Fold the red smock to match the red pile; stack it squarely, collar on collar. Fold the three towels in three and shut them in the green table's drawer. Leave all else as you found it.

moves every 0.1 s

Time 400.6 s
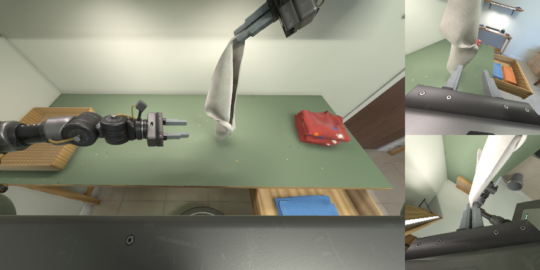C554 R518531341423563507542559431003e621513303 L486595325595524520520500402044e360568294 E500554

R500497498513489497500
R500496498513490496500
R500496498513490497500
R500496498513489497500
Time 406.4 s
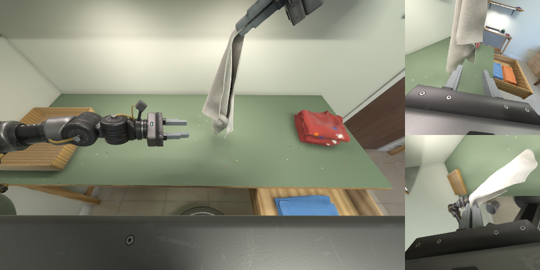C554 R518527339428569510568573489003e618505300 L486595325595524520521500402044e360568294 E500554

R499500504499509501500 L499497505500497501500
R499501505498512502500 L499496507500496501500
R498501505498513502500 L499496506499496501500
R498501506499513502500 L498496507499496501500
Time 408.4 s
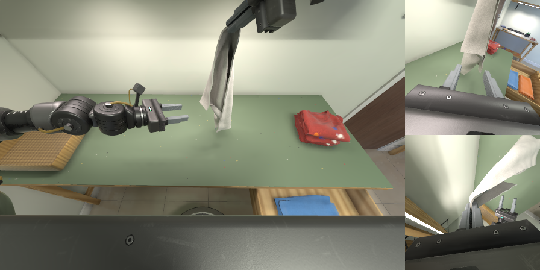C554 R515529351451565557524574437003e609496301 L483587338585531542545500410050e361561297 E500554

R498500506498513502500 L498496507500496501500
R498501505498513502500 L498496506499496501500
R499501506498513502500 L498496507499497501500
R499501506498513502500e482484497 L498496507500497501500
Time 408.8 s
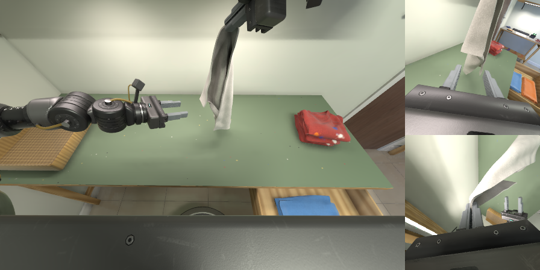C554 R514529353459566563511572432003e603491301 L482586341583532546549500413050e361558298 E500554

R499500506499513502500e482480492 L498496507500496501500
R498500505499513502500e480481492 L499496506500496501500
R498501504498513502500e479483493 L499496505499496501500
R498500506498514502500e478482491 L499496507499496501500
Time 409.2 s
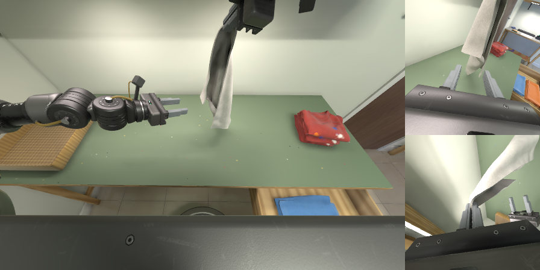C554 R514530355469566568497571429003e596485298 L481584344580534550553500415050e362557300 E500554

R499500506498513502500e479485493 L498496507500496501500
R499500504499508501500e486491496
Re494497499 L499498501500499500500
R500500500500501500500
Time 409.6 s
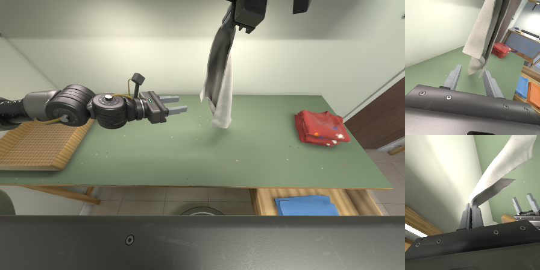C554 R513529357475567570489570429003e590481296 L481583345578534552556500417050e363555301 E500554

hold
hold
L500500500
hold
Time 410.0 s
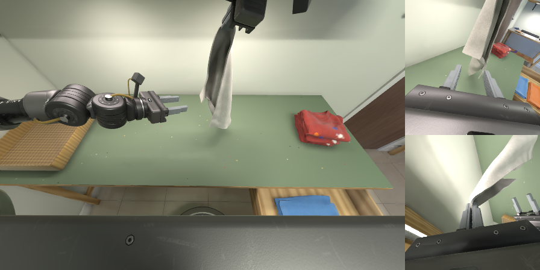C554 R513530357475567570489570429003e590481296 L481583345578534552556500417050e363555300 E500554

hold
hold
hold
hold
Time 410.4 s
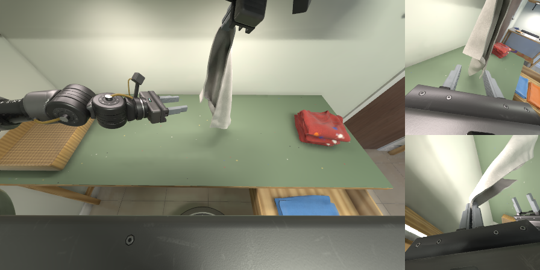C554 R513530357475567570489570429003e590481296 L481583345578534552556500417050e363555301 E500554

hold
hold
hold
hold
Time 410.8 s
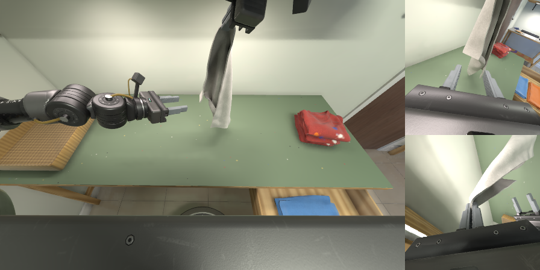C554 R513530357475567570489570429003e590481296 L481583345578534552556500417050e363555301 E500554

hold
hold
hold
hold
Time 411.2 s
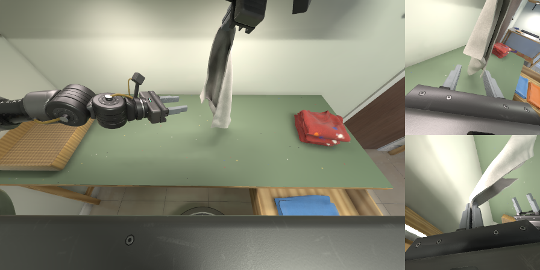C554 R513530357475567570489570429003e590481296 L481583345578534552556500417050e363555301 E500554

hold
hold
hold
hold
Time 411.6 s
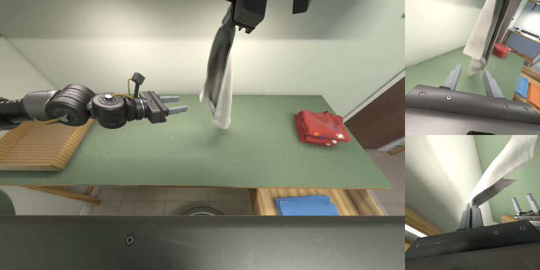C554 R513530357475567570489570429003e590481296 L481583345578534552556500417050e363555301 E500554

hold
hold
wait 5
R501500500501503503500 L501501500501499500500
R501500501501506505500 L502501501501497499500
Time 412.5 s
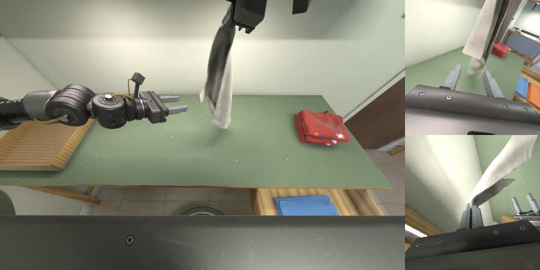C554 R513530357475567570488570430003e590481296 L481583345578534553556500417050e363555301 E500554

R500501502501508506500 L502501501501496498500
R500501502501508506500 L502501501501496498500
R500502502501509506500 L502502501501496498500e503505503
R500501502502509506500e492494496 L502502501502496498500
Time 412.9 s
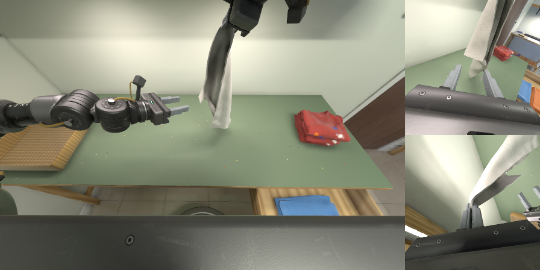C554 R514530357478564574475569433003e588481297 L482584346576531557560500420050e364558302 E500554

R500501502502508506500e491491493 L503501501502496498500
R500500502502508506500 L502502501502496498500
R500501501501508506500 L502501501502496499500
R500502502501508506500e491496498 L502501502501496499500
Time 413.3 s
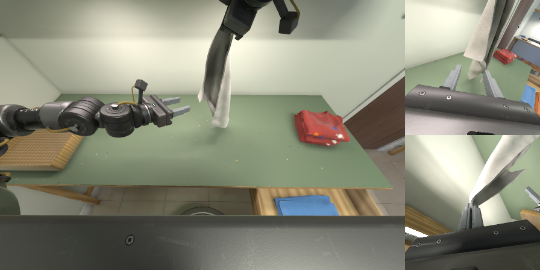C554 R513531358481560577462568437003e585478295 L483585346573528562564501424050e366562303 E500554

R500502502501508506500 L503501502501496498500
R500501502501509506500e489493494 L503501501502496498500
R500500501502509506500e488492493 L503501500502496498500
R500500502502509506500e488492492 L502500501502496498500
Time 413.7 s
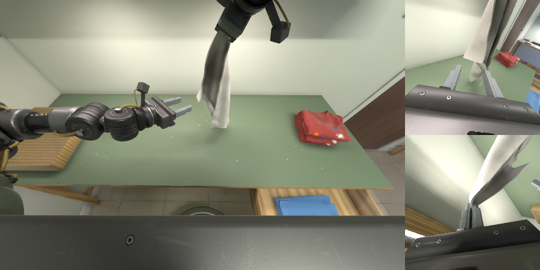C554 R513531359485558580450566443003e581476293 L484585347570525566568501427050e367566304 E500554

R500501502502508506500 L502501501502496498500
R500502502501508506500 L502502501502496498500
R501501502501508506500 L503501502501496498500
R501501502501508506500 L502501502501496498500
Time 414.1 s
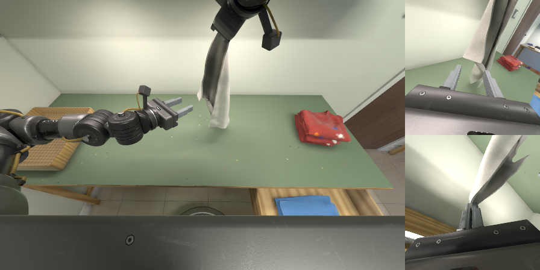C554 R513532360489556582439562450003e577474292 L484585347568522570572500431050e370572304 E500554

R500500501501506504500 L501501501501497499500
hold
hold
hold
